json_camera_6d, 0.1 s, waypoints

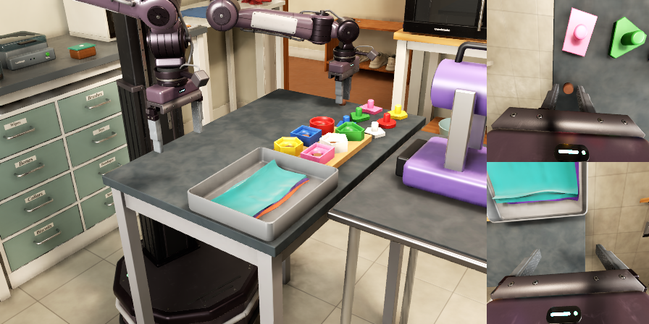R -138 -55 1089, 5 89 45, -61 38 -69, 110. L 309 -200 1577, 5 89 45, -62 38 -69, 36. Base. Camera 570, -5 -89 -45
{"right": {"position": [-0.138, -0.055, 1.089], "rotation": [0.788, 0.244, -0.565, -0.614, 0.383, -0.691], "gripper": 0.110}, "left": {"position": [0.309, -0.200, 1.577], "rotation": [0.785, 0.246, -0.568, -0.618, 0.379, -0.689], "gripper": 0.036}, "base": [0.000, 0.000, 0.000]}

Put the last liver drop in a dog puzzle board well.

{"right": {"position": [-0.139, -0.055, 1.088], "rotation": [0.787, 0.241, -0.569, -0.615, 0.387, -0.687], "gripper": 0.110}, "left": {"position": [0.309, -0.195, 1.580], "rotation": [0.784, 0.244, -0.571, -0.619, 0.373, -0.691], "gripper": 0.036}, "base": [0.000, 0.000, 0.000]}
